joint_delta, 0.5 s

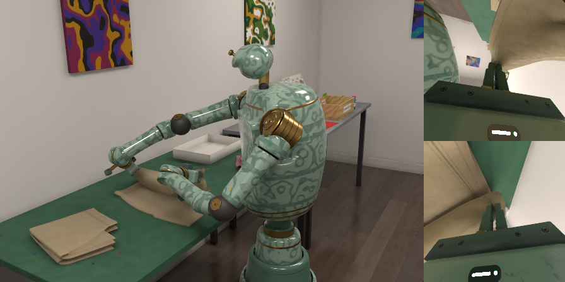R joints 83 12 -112 29 99 -117 25, 595 -397 102, -15 -79 -59, 68 -52 52, 7. L joints 43 8 -57 89 -102 90 -98, 303 -129 155, -60 -75 -29, 78 -62 0, 4. Torso joints 341. Base. Camera 443 1526 764, -11 -96 -27, -99 13 -3

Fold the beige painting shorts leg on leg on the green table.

R494505497542457571518501 L515546480454505520422496 B500500500
